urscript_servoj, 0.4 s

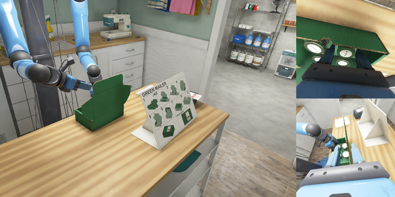R joints 8 30 76 63 -108 100, 590 -92 285, -6 87 -49, 100 6 -2, 36. L joints -23 0 93 -9 -75 27, 483 83 47, 34 2 -94, -6 100 0, 64. Torso joints 818. Base. Camera 1361 -560 711, -56 67 -48, 74 67 8
servoj([0.1335, 0.5175, 1.3288, 1.1083, -1.8772, 1.7435]) # right
rq_move(157) # right
servoj([-0.3974, -0.0057, 1.6240, -0.1558, -1.3038, 0.4762]) # left
rq_move(80) # left
set_torso([0.818])
set_base([0.000, 0.000, 0.0000])

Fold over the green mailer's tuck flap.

servoj([0.1324, 0.5182, 1.3279, 1.1075, -1.8764, 1.7438]) # right
servoj([-0.3564, -0.0344, 1.8568, -0.1140, -1.4909, 0.3374]) # left
rq_move(173) # left
